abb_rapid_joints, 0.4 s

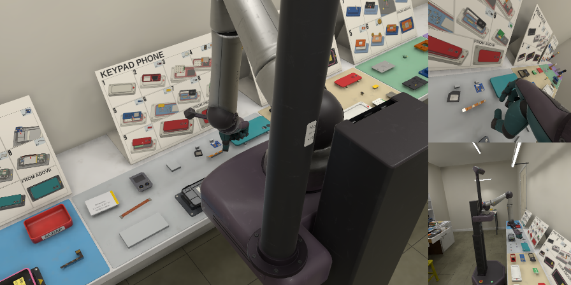R joints 13 68 4 111 45 -40 -7, 476 -132 49, 1 -2 -100, 63 -78 2, 8, tips 18 30 107, 18 64 108, 6 43 74, -10 40 66, -21 40 59. Torso joints 878. Base. Camera -321 424 904, 64 -40 -66, -55 -84 -2
MoveAbsJ [12.7,67.7,4.3,110.9,45.1,-39.8,-6.6], vmax, fine, tool0;
g_MoveTo 8.1;
Set_thumb [17.8,30.3,106.6];
Set_index [18.0,63.6,107.7];
Set_middle [6.3,43.3,74.4];
Set_ring [-9.6,40.0,66.3];
Set_little [-20.9,39.6,59.3];
Set_torso [877.7];
Set_base [0.0,0.0,0.0];

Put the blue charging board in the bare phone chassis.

MoveAbsJ [9.1,73.0,7.0,90.7,92.9,-43.0,-26.2], vmax, fine, tool0;
g_MoveTo 8.2;
Set_thumb [17.7,30.3,106.8];
Set_index [18.0,63.4,107.6];
Set_middle [6.3,43.3,74.6];
Set_ring [-9.6,40.0,66.4];
Set_little [-20.7,39.6,59.3];
Set_base [-0.1,0.0,0.0];
